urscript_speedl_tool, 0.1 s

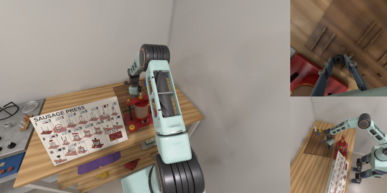R -76 675 627, 0 100 0, 23 0 97, 42. Base. Camera 709, 0 70 71, 100 0 0

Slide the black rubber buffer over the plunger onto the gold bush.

speedl(in_tool([0.000, 0.000, 0.000, 0.00, 0.00, 0.00]), a=5)
rq_move(205)
set_base([0.000, 0.000, 0.00])
